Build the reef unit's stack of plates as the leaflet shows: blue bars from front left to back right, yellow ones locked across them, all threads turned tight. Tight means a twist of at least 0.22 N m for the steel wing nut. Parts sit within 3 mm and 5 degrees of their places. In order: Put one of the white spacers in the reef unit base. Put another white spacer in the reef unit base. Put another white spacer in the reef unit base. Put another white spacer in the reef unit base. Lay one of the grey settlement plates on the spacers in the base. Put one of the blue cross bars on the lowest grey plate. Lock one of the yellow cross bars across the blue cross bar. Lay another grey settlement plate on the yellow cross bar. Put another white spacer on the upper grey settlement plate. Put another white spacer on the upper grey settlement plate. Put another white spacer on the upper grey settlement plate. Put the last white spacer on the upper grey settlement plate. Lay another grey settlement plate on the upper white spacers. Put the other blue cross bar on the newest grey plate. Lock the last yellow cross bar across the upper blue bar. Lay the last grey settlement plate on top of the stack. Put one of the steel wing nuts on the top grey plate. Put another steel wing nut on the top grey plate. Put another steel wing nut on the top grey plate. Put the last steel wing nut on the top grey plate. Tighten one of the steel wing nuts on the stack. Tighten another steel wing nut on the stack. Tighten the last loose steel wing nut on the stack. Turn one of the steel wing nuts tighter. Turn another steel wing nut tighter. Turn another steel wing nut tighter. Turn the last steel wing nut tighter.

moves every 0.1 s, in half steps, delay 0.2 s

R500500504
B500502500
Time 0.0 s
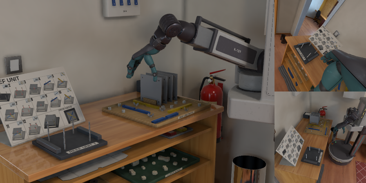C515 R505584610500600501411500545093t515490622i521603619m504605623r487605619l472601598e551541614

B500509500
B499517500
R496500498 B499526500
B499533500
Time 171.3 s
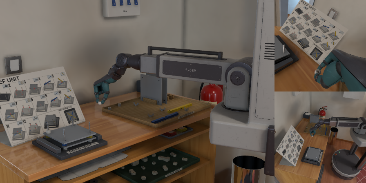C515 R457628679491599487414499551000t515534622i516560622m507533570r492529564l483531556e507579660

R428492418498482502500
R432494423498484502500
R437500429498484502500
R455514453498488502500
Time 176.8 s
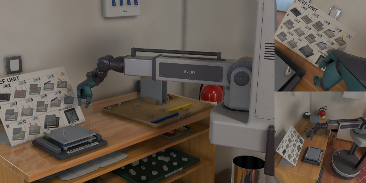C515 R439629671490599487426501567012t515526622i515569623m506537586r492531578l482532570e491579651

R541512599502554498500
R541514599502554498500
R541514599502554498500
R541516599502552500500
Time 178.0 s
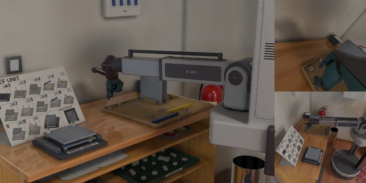C515 R467638735486599505536501593012t515526622i515569623m506537587r492531578l482532570e487587690

R532528583502544498500
R522530558502530498500
R512530529500516498500
R505520510500506500500
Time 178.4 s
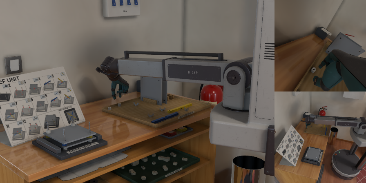C515 R475644755489599510567500574012t515526622i515569623m506537587r492531578l482532570e483592710

hold
hold
hold
hold
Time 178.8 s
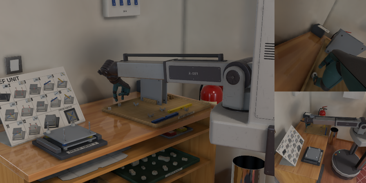C515 R477648759490599511573500569012t515526622i515569623m506537587r492531578l482532570e482596715

hold
R498500498
hold
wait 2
R500516502
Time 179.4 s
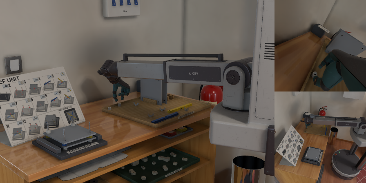C515 R477648759490599511572500569012t515526622i515569623m506537587r492531578l482532570e482596714

R502530502500502500500
R502532502
R502526502
R500516500
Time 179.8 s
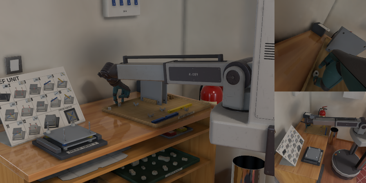C515 R477652759490599511573500568012t515526622i515569623m506537587r492531578l482532570e482599715

hold
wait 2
R500500502t500504500i501495500
R500502502t500506500i501493499
hold
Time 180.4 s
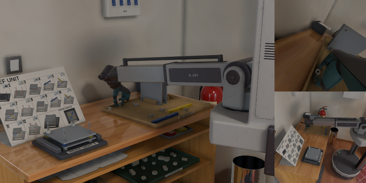C515 R477655759490599511573500568012t515526622i515569623m506537587r492531578l482532570e482602715

Rt500505500
Rt500505500i500501500
Rt500501499i499505500
Rt500504498i500499500m500499498r500499498l501500499
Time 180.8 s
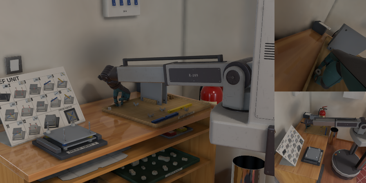C515 R477656759490599511573500568004t515531622i516563622m506537587r492531578l482532570e482602715

Rt501509496i501493499m500498496r500499496l501499497
Rt501510496i501490498l502499496
Rm501498496r500499496l502499496
Rt501509497i501491498m501498496r500499496l502500496
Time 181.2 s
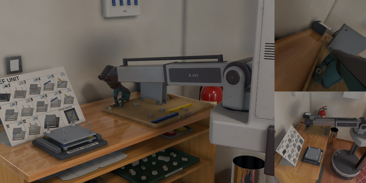C515 R477656759490599511573500568000t515535621i516564622m506536585r492531577l482532569e482602715

Rt500507498i501493499m500498496r500499496l501499496
R500502500t500503500i500497500m500499496r500499496l501499496
Rt500502500i500498500m500499496r500499496l500500498
Rr500499496
